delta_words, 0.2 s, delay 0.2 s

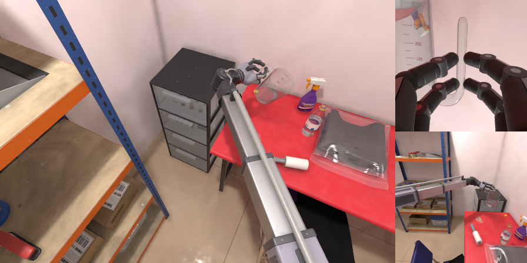R 255 618 778, 75 28 60, -49 -37 79, 5, tips 18 -10 146, 18 11 146, -18 10 146, -18 -10 147. Camera 976, -3 81 59, 100 4 0

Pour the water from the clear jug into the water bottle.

R right 78 down 5 near 9 tipaway 11 tipleft 12 close 5t500507497i501485494m501487494r501519490
